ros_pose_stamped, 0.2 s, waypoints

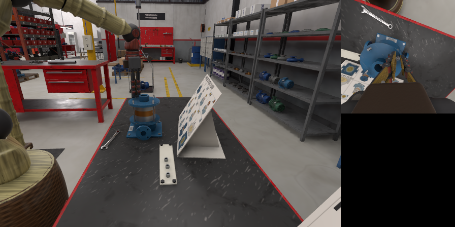R 487 326 187, 1 0 -100, -29 96 0, 13. Camera 552 -614 435, 11 93 -36, 99 -12 1
pose: {position: {x: 0.4872, y: 0.3259, z: 0.1873}, orientation: {x: -0.147, y: 0.989, z: 0.001, w: 0.004}}
gripper: {position: 0.0125}

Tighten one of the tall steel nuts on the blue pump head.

pose: {position: {x: 0.4879, y: 0.3262, z: 0.1875}, orientation: {x: -0.148, y: 0.989, z: 0.000, w: 0.004}}
gripper: {position: 0.0093}
